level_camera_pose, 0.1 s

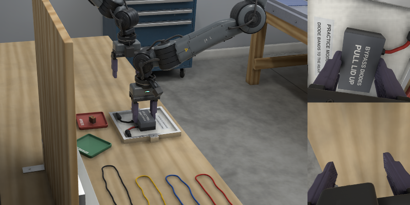R -77 707 1725, 0 100 0, -94 0 -33, 80. L -5 782 1512, 0 100 0, -95 0 -32, 53. Base. Camera 818, 2 43 90, 100 -4 0
R481677681500600500406500467080 L499695628500600500405500468053 B500500500

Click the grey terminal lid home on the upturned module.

R480677681500600500406500467080 L498696628500600500405500468043
